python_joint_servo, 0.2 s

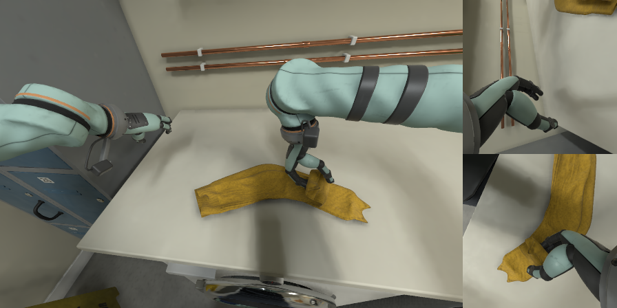R joints 123 40 -84 89 156 -133 45, 491 -88 47, -18 -80 -57, 12 55 -82, 28, tips 12 21 104, 18 58 105, 3 64 105. L joints 140 111 -107 134 82 -63 26, 530 326 104, 48 44 -76, -73 68 -7, 52, tips 13 -7 105, 18 -72 106, 3 -71 105. Torso joints 104. Base. Head 15 24. Camera 254 25 329, 70 23 -67, 24 -97 -8
right.servo_j([2.155, 0.701, -1.464, 1.549, 2.731, -2.315, 0.789])
right.gripper.move(0.028)
right.move_thumb(0.012, 0.021, 0.104)
right.move_index(0.018, 0.058, 0.105)
right.move_middle(0.003, 0.064, 0.105)
left.servo_j([2.450, 1.936, -1.860, 2.343, 1.428, -1.104, 0.447])
left.gripper.move(0.052)
left.move_thumb(0.013, -0.007, 0.105)
left.move_index(0.018, -0.072, 0.106)
left.move_middle(0.003, -0.071, 0.105)
torso.move(0.104)
base.move(0.000, 0.000, 0.000)
head.move(0.260, 0.419)

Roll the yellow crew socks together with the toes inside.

right.servo_j([2.129, 0.751, -1.356, 1.583, 2.671, -2.245, 0.755])
right.gripper.move(0.032)
right.move_thumb(0.012, 0.017, 0.104)
right.move_index(0.018, 0.062, 0.105)
right.move_middle(0.003, 0.062, 0.105)
left.servo_j([2.453, 1.938, -1.857, 2.344, 1.433, -1.108, 0.445])
left.gripper.move(0.053)
base.move(0.000, 0.000, -0.001)
head.move(0.260, 0.421)
